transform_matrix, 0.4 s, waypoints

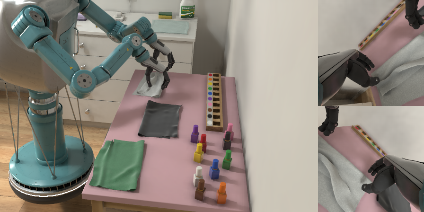R 577 -85 808, 0 0 -100, 100 1 0, 41, tips 15 19 125, 21 75 126, 4 75 126. L 579 107 806, 0 0 -100, -100 -1 0, 33, tips 15 -22 124, 21 -71 126, 4 -71 125. Base. Camera 761 -1538 1560, -10 86 -51, 99 13 3
right matrix: -0.008 1.000 -0.001 0.577 1.000 0.008 -0.002 -0.085 -0.002 -0.001 -1.000 0.808; gripper: 0.041; thumb: 0.015 0.019 0.125; index: 0.021 0.075 0.126; middle: 0.004 0.075 0.126
left matrix: 0.010 -1.000 0.001 0.579 -1.000 -0.010 0.001 0.107 -0.001 -0.001 -1.000 0.806; gripper: 0.033; thumb: 0.015 -0.022 0.124; index: 0.021 -0.071 0.126; middle: 0.004 -0.071 0.125
base: 0.000 0.000 0.000

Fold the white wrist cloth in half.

right matrix: -0.008 1.000 0.000 0.586 1.000 0.008 -0.001 -0.085 -0.001 0.000 -1.000 0.794; gripper: 0.023; thumb: 0.016 0.033 0.122; index: 0.021 0.064 0.124; middle: 0.004 0.068 0.124
left matrix: 0.014 -1.000 0.001 0.586 -1.000 -0.014 0.001 0.106 -0.001 -0.001 -1.000 0.794; gripper: 0.032; index: 0.021 -0.070 0.126
